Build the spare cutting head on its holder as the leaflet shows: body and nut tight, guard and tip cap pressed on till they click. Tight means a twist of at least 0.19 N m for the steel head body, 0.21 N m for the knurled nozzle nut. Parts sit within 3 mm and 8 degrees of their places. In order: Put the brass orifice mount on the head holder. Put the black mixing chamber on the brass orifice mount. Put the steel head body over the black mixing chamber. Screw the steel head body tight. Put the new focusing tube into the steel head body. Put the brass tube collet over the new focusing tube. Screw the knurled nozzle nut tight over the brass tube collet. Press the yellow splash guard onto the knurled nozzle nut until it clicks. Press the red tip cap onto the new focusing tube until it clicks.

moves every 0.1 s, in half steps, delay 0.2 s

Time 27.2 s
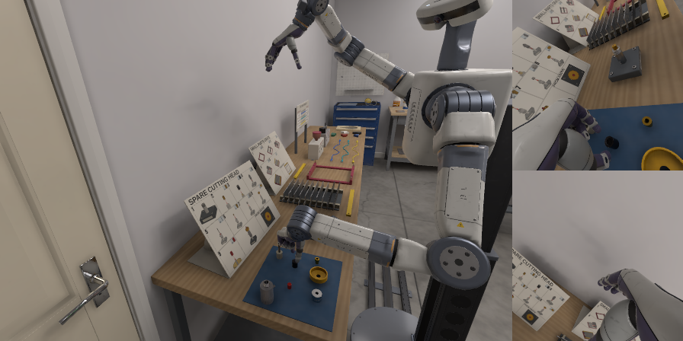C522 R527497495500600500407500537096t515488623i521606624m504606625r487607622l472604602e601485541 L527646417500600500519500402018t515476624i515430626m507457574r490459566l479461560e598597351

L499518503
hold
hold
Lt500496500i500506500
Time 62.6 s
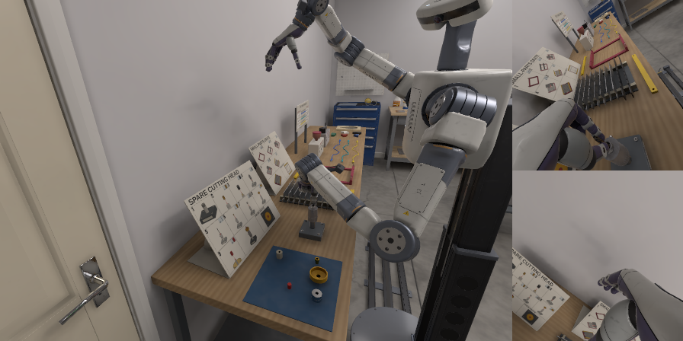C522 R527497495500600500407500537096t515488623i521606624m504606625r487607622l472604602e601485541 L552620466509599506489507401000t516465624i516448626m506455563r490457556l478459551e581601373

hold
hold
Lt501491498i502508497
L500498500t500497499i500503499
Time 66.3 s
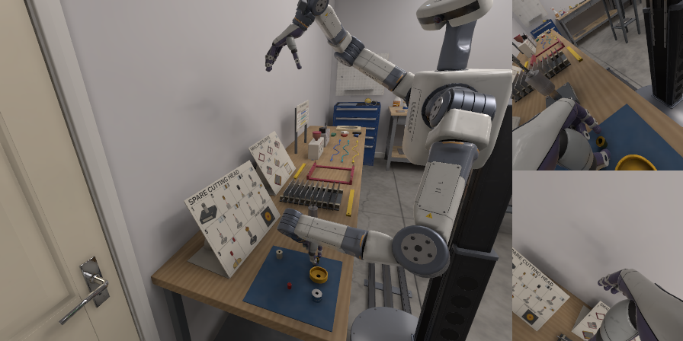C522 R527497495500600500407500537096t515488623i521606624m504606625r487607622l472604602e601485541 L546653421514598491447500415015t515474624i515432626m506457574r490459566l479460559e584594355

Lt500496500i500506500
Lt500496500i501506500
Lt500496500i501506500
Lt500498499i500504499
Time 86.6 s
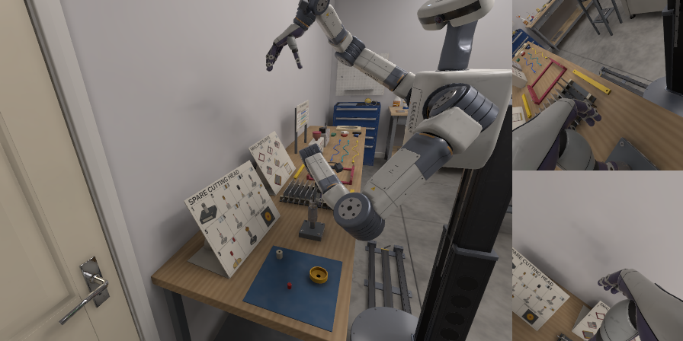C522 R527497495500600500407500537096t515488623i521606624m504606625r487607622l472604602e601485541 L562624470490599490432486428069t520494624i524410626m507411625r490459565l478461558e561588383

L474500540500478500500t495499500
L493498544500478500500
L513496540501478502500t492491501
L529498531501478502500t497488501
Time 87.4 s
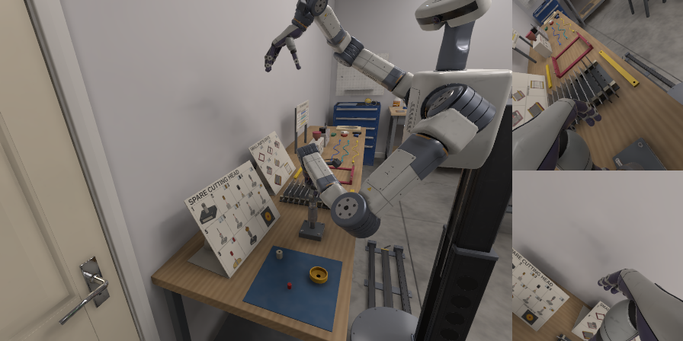C522 R526497496500600500407500537096t515488623i521606624m504606625r487607622l472604602e601485541 L558624480494599487458486410067t506492624i524410626m507411625r490459566l479461560e562590388

L474502466500476500500t506505500
L457504477500476500500t503511500
L449502498500478500500t498511500
L451502517500478500500t493510500
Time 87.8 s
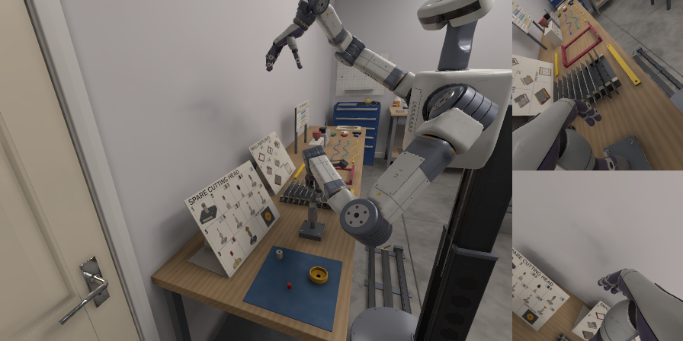C522 R527497495500600500407500537096t515488623i521606624m504606625r487607622l472604602e601485541 L557624473496599486473486405061t522487624i524410626m507411625r490459567l479461560e565591380

L464500533501480502500t492505500
L483498545501480502500t491497501
L507498545502480499500t490491501
L528498534502478499500t495488501
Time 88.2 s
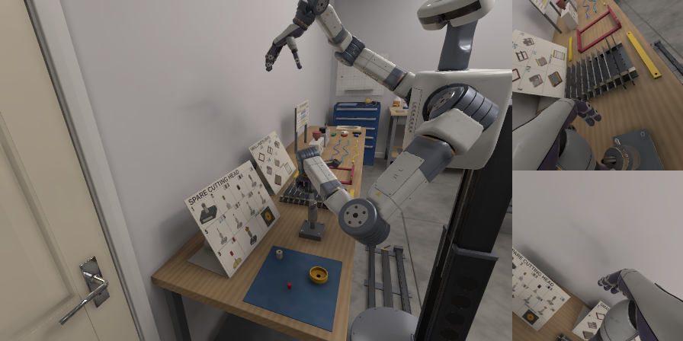C522 R527497494500600500407500537096t515488623i521606624m504606625r487607622l472604602e601485541 L549625475498599486489486402081t519507624i524410626m507411625r490459567l479461560e564591382

L537498510500478500500t501488501
L536500487500478500500t507491501
L520502465500476500500t512496501
L500504454500476500500t513504501
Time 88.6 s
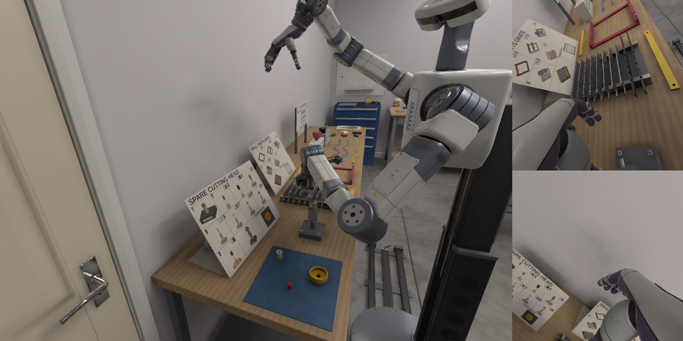C522 R526497496500600500407500537096t515488623i521606624m504606625r487607622l472604602e601485541 L552624481500599486503486401066t502491623i524410626m507411625r490459567l479461560e566593386

L475506458498476501500t510512500
L457508466498478501500t504518501
L448508486500478500500t495519500
L446504506500478500500t489515500
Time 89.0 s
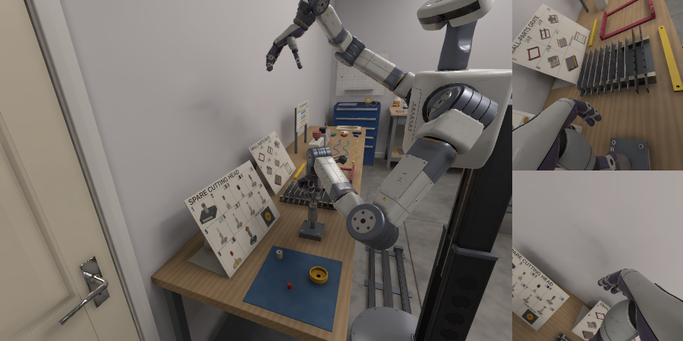C522 R527497496500600500407500537096t515488623i521606624m504606625r487607622l472604602e601485541 L552624474503599486520486403059t526485624i524410626m507411625r490459567l479461560e569595380

L459500527500478500500t486504500
L476498539501480502500t485495501
L501498541503480501500t489488501
L525500533500478500500t498487501
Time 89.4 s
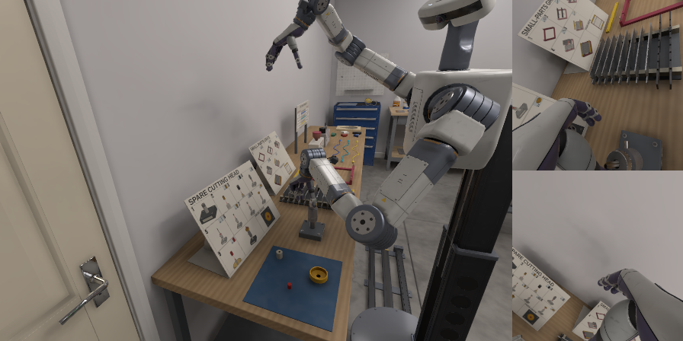C522 R527497493500600500407500537096t515488623i521606624m504606625r487607622l472604602e601485541 L544625474505599486536486408085t516511623i524410626m507411625r490459567l479461560e569595381

L538500507500478500500t505489501
L538500483500478500500t512493501
L525502463500476500500t518499502
L510508452500474500500t519510503
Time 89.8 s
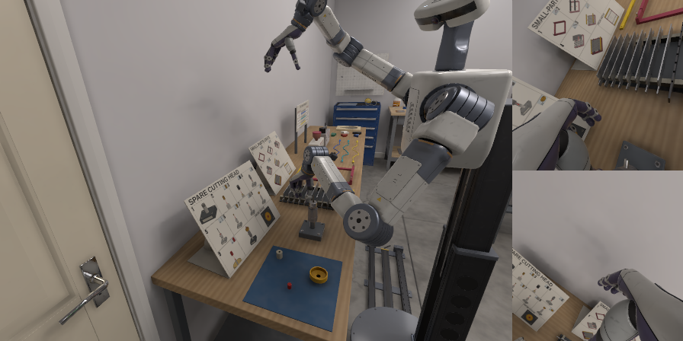C522 R526497496500600500407500537096t515488623i521606624m504606625r487607622l472604602e601485541 L546624479506599488548486414063t498488622i524410626m507411625r490459567l479461560e571597386

L486510454499476498500t513520503
L472514460499478498500t509530502
L463516475497478499500t503537501
L466516491497478499500t496540500
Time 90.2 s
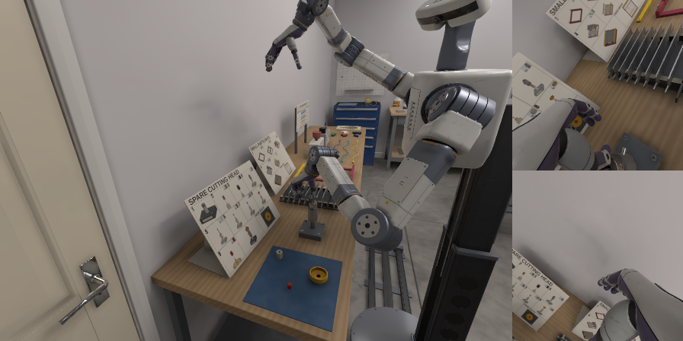C522 R527497496500600500407500537096t515488623i521606624m504606625r487607622l472604602e601485541 L545623473508599490562487422045t523471622i524410626m507411625r490459567l479461560e574599382

L476514506498478501500t491540498
L493512514498480501500t483535496
L516510511498480501500t485530495
L532506503498480501500t484524494
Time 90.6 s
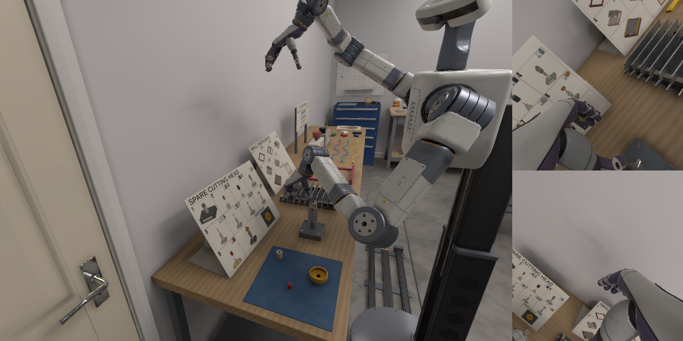C522 R526497496500600500407500537096t515488623i521606624m504606625r487607622l472604602e601485541 L539624475511599491574486434069t531494624i524410626m507411625r490459567l479461560e573599386

L541506484498480501500t485520494
L534500468501480502500t485509496
L516500458501480502500t490496499
L499502457500482500500t501483504
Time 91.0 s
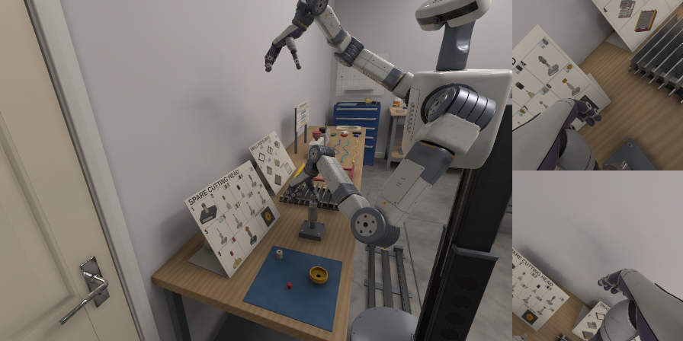C522 R527497496500600500407500537096t515488623i521606624m504606625r487607622l472604602e601485541 L544625475512599492584486447092t513517620i524410626m507411625r490459567l479461560e577602390

L493502475500488500500t505482504
L499502492t506486504
Lt504492502
Lt503494501
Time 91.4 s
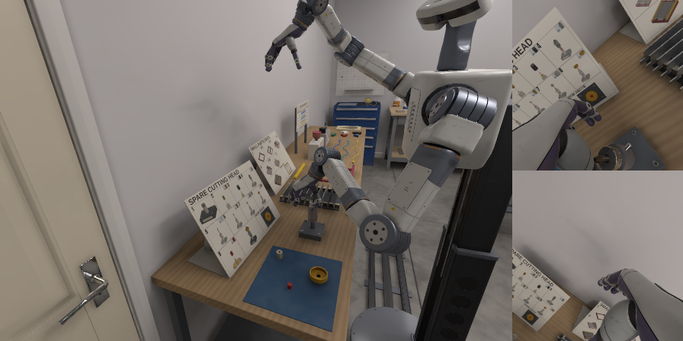C522 R526497495500600500407500537096t515488623i521606624m504606625r487607622l472604602e601485541 L545625468512599494589486457076t512502623i524410626m507411625r490459567l479461560e581603384

L496500500t504493501
L481500491500492500500t504493500
L465500485500482500500
L456500495500478500500t502491500
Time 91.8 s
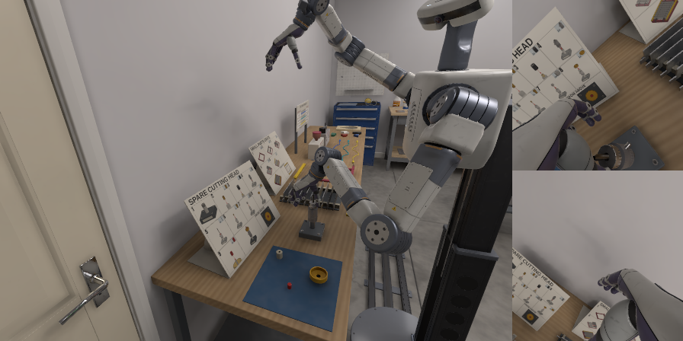C522 R527497495500600500407500537096t515488623i521606624m504606625r487607622l472604602e601485541 L545625467512599494589486457074t514499624i524410626m507411625r490459567l479461560e581603384

L458500510500478500500
L474500526500478500500t505490501
L495500533500478500500t506493501
L517500530500476500500
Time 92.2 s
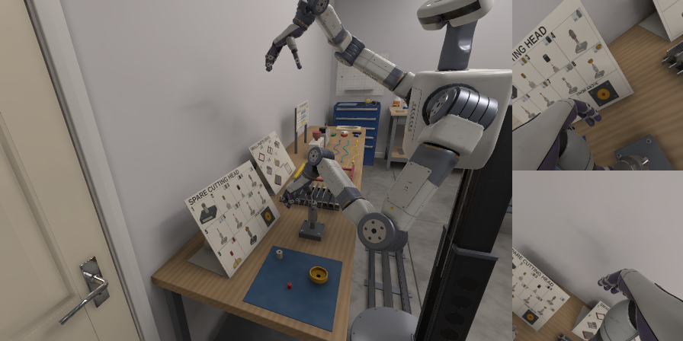C522 R527497495500600500407500537096t515488623i521606624m504606625r487607622l472604602e601485541 L537625466513599496595486471068t513494624i524410626m507411625r490459567l479461560e580603386

L532500514498476501500t504500500
L536500493498478501500t500504500
L532500473500478500500t498507500
L518502457500478500500t495510500
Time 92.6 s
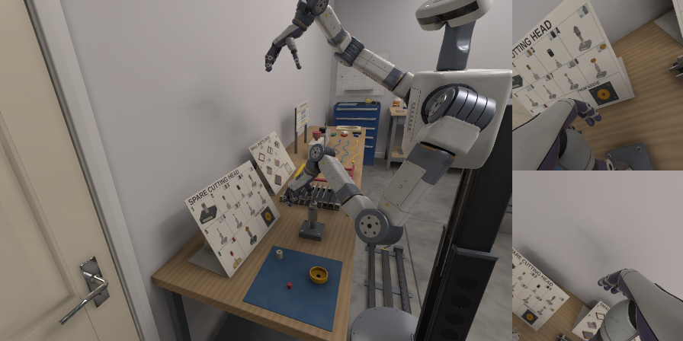C522 R527497496500600500407500537096t515488623i521606624m504606625r487607622l472604602e601485541 L541625471514599498598486487062t519487625i524410626m507411625r490459567l479461560e582605394

L502502449500480500500t492510500
L483504451498480501500t490509499
L468502457498480501500
L458502479500480500500t487492500
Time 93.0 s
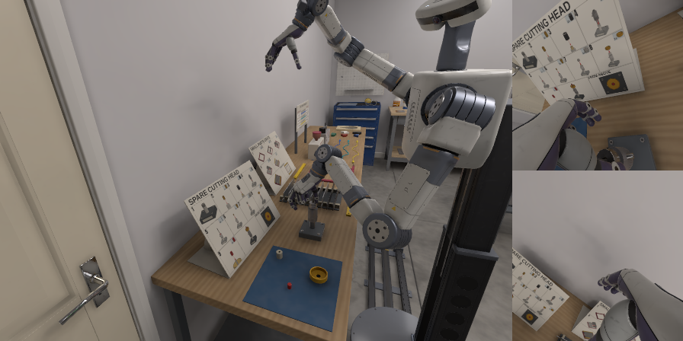C522 R527497496500600500407500537096t515488623i521606624m504606625r487607622l472604602e601485541 L544625464514599501599486502077t526503624i524410626m507411625r490459567l479461560e586607392

L452502501500478500500t487487500
L467502523500478500500t496488500
L493500534500478500500t502492501e493498544
L519498529500478500500t506495501e505502537
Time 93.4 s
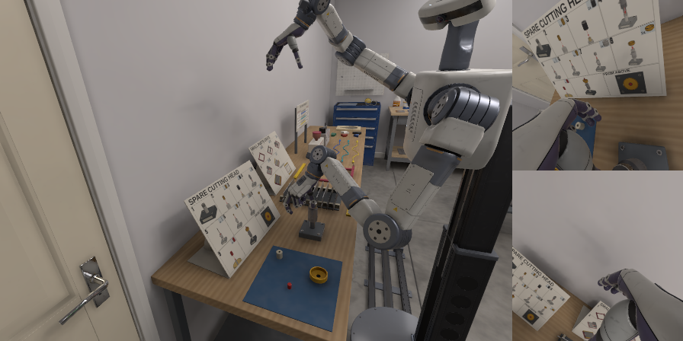C522 R527497494500600500407500537096t515488623i521606624m504606625r487607622l472604602e601485541 L537625461513599503597486518072t507498623i524410626m507411625r490459567l479461560e586607393

L538498518501478502500t509500502e518506527
L554498503505476511500t516506502
L563500494508478518500t517517503
L567500503513486525500t516529503
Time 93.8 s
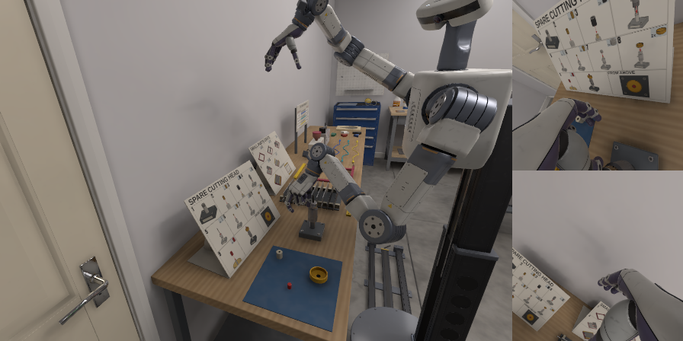C522 R526497494500600500407500537096t515488623i521606624m504606625r487607622l472604602e601485541 L540625464511599505594487533049t502474622i524410626m507411625r490459567l479461560e587607399

L569500518515494524500t511540503
L561502525509500516500t509549501
L550504528t508559499
Lt507568498
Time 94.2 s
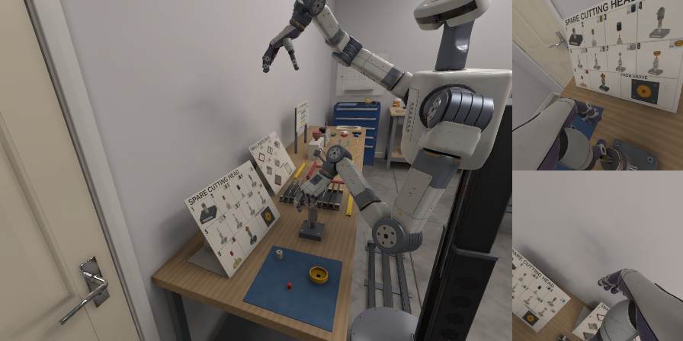C522 R524498493501600500407501537096t515488623i521606624m504606625r487607622l472604602e601485541 L546623461494599516591498542031t517457620i524410626m507411625r490459567l479461560e596611394

Lt507569499
Lt505562502i500499500m500501500
Lt500525506i500503500m500505500
Lt499517504
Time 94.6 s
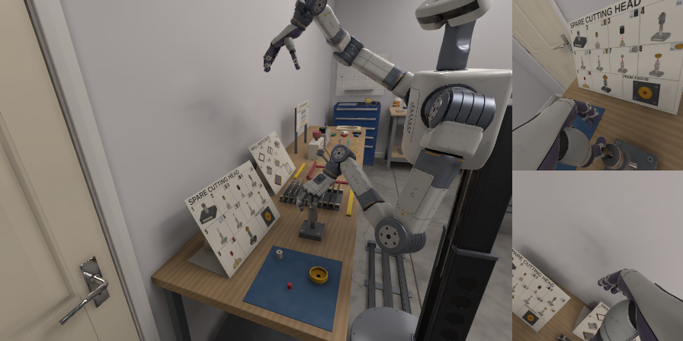C522 R525497493501600500407500537096t515488623i521606624m504606625r487607622l472604602e601485541 L547622461491598515590501543031t517457620i524410626m507411625r490459567l479461560e597611394

L534510527499506498500t499515504m500505500
Lt499519507i500503500m500505500
Lt500521509i500503500m500505500
Lt500520510i500504500m500505500
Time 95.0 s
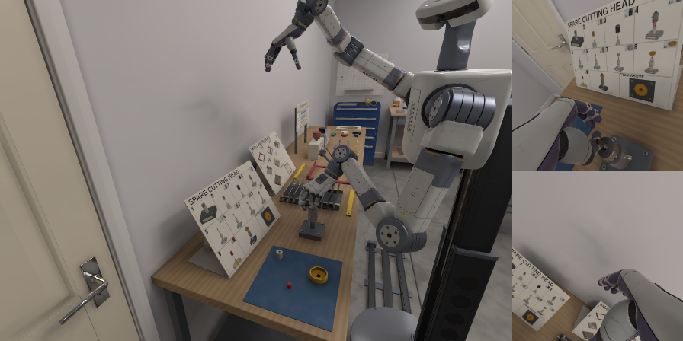C522 R526497495500600500407500537096t515488623i521606624m504606625r487607622l472604602e601485541 L550623463492599515591501542015t515444615i524413626m506416625r490459567l479461560e597611394

Li500503500m500505500
Lt500519509i500504500m500505500
Lt500518509i500504500m500505500
Lt500518509i500504500m500505500
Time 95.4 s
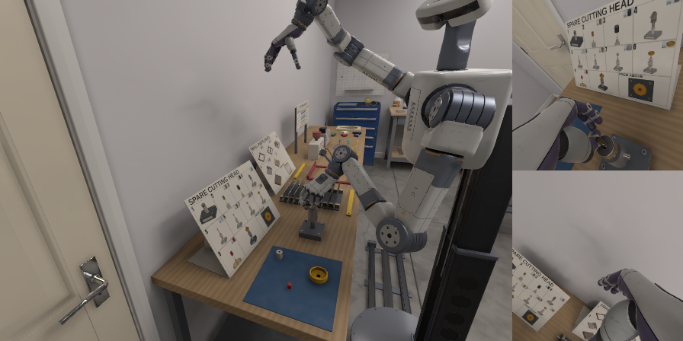C522 R526497494500600500407500537096t515488623i521606624m504606625r487607622l472604602e601485541 L550623463492598515591501542007t515442616i524417626m506423625r490459567l479461560e598611394

L512502512t500518509i500506500m500505500
Lt500517509i500506500m500505500
Lt500516508i500506500m500505500
Lt500517508i500507500m500505500
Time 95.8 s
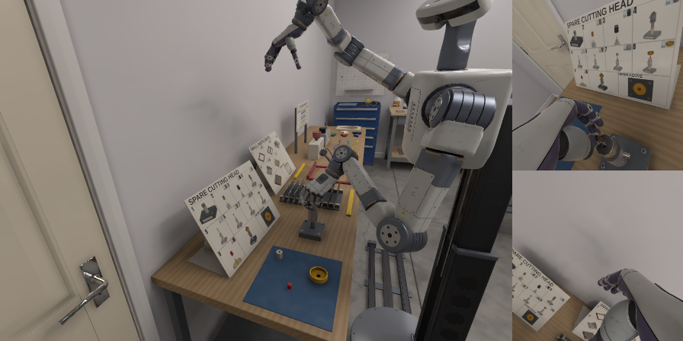C522 R526497494500600500407500537096t515488623i521606624m504606625r487607622l472604602e601485541 L550623463492598515591501542000t515440616i524423626m506429625r490459567l479461560e598611394

Li500507500m500505500
Li500507500m500506500
Li500507499m500507499
Li500507499m500507499
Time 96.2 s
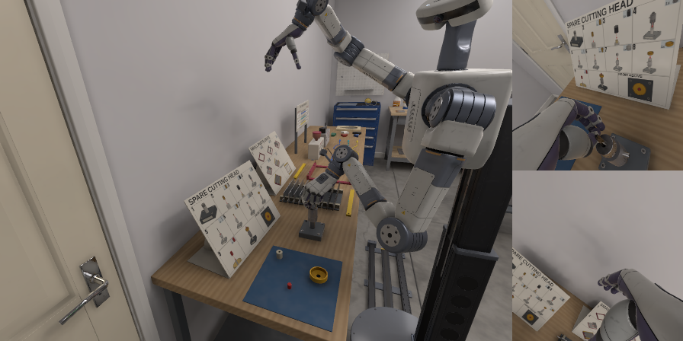C522 R526497494500600500407500537096t515488623i521606624m504606625r487607622l472604602e601485541 L550623463492598515591501542000t515439617i524432626m506433626r490459567l479461560e598611394

Li499507500m500508499
Lt500518507i499506500m500508499
Li499507500m500509498
Li500509499m500510498
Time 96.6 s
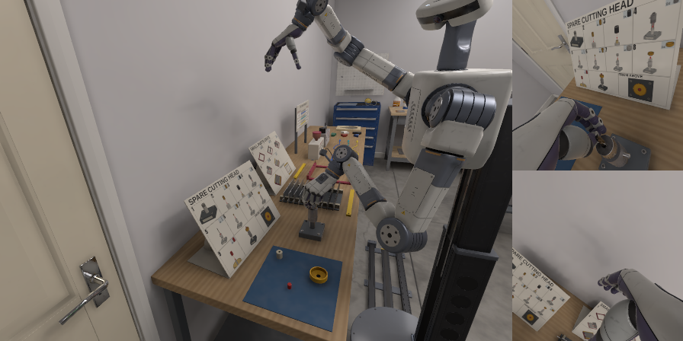C522 R526497494500600500407500537096t515488623i521606624m504606625r487607622l472604602e601485541 L550623463492598515591501542000t515440618i524437626m507435627r490459567l479461560e598611394

L512504512501520497500i500509499m500511498
L512504512501546497500i499510498m499511497e483490451
L512504512499562498500t501517506m499513497e472484431
L512504512499568498500t502509504i498508498m499512495r500500499l500500499e470478428
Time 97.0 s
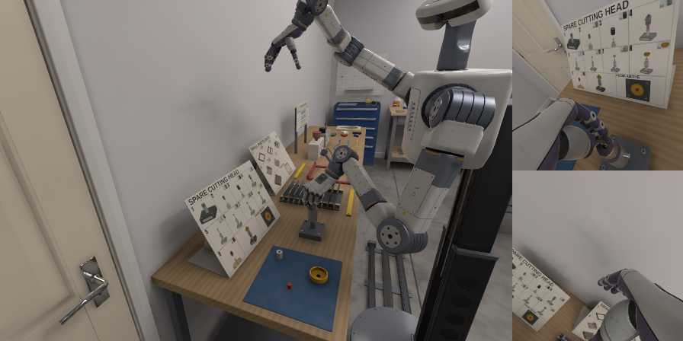C522 R526497494500600500407500537096t515488623i521606624m504606625r487607622l472604602e601485541 L550623463493598516594501534000t514442618i525443627m507437629r490459567l479461560e597611393

L515506513501570497500t504497498i496513494m499517491r500500497l500500498e470474428
L516506512501570497500t506485491i495519491m498522487l500500497e467468429
L516504512501570497500t507483489i494521490m498523487r500500497
L516504512501570497500t506484490r500500497l501500497
